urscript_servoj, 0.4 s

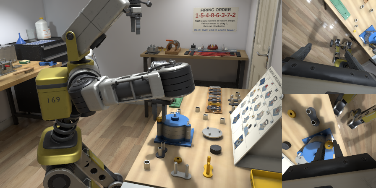R joints 108 37 -102 125 -79 81 -145, 331 -101 921, 0 0 -100, -77 64 0, 26. L joints -10 133 42 84 134 -115 24, 339 340 1229, 0 0 -100, 0 -100 0, 110. Torso joints 344. Base. Camera 54 -972 1366, 21 91 -35, 97 -24 -3
servoj([1.8870, 0.6392, -1.7826, 2.1749, -1.3711, 1.4115, -2.5236]) # right
rq_move(194) # right
servoj([-0.1694, 2.3138, 0.7306, 1.4685, 2.3353, -2.0084, 0.4276]) # left
rq_move(0) # left
set_torso([0.344])
set_base([0.000, 0.000, 0.0000])

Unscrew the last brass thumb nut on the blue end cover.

servoj([1.8879, 0.6391, -1.7835, 2.1750, -1.3708, 1.4108, -2.5059]) # right
rq_move(159) # right
